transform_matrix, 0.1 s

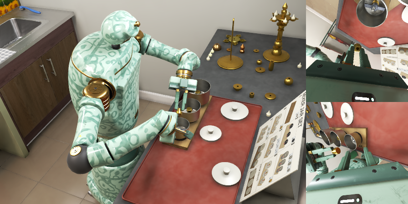R 415 -259 178, 1 63 -77, -2 -77 -63, 41. L 419 -151 206, -1 -76 -64, 96 17 -22, 17. Base. Camera 638 -1120 1061, -25 73 -63, 96 25 -9
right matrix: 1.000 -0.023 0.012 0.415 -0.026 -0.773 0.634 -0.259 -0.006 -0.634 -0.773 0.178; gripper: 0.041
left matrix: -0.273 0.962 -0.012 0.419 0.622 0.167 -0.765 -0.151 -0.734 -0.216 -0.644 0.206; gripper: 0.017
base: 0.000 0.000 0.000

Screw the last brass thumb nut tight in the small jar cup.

right matrix: 0.999 -0.028 0.019 0.420 -0.033 -0.650 0.759 -0.254 -0.009 -0.760 -0.650 0.187
left matrix: -0.207 0.978 -0.014 0.423 0.563 0.107 -0.819 -0.154 -0.800 -0.177 -0.573 0.211; gripper: 0.000
